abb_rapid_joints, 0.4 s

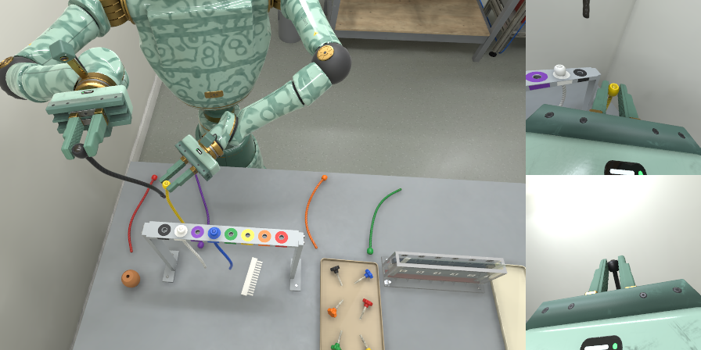R joints 91 36 -67 101 18 -71 -87, 646 -165 709, 97 4 26, 4 -100 0, 18. L joints 94 14 -119 99 -20 -40 -34, 511 -126 360, 56 -81 -17, -80 -58 13, 18. Torso joints 443. Base. Camera 960 49 1109, -51 7 -86, 14 99 0
T_ROB_R: MoveAbsJ [91.4,36.0,-66.9,101.3,17.7,-70.9,-87.5], vmax, fine, tool0;
T_ROB_R: g_MoveTo 18.3;
T_ROB_L: MoveAbsJ [94.3,13.9,-119.3,99.4,-20.4,-40.0,-34.3], vmax, fine, tool0;
T_ROB_L: g_MoveTo 18.4;
Set_torso [443.2];
Set_base [0.0,0.0,0.0];

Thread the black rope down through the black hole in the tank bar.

T_ROB_R: MoveAbsJ [91.3,35.7,-67.1,100.9,16.9,-70.4,-87.4], vmax, fine, tool0;
T_ROB_R: g_MoveTo 0.0;
T_ROB_L: MoveAbsJ [95.1,12.3,-119.7,95.8,-26.1,-38.1,-36.2], vmax, fine, tool0;
T_ROB_L: g_MoveTo 0.0;
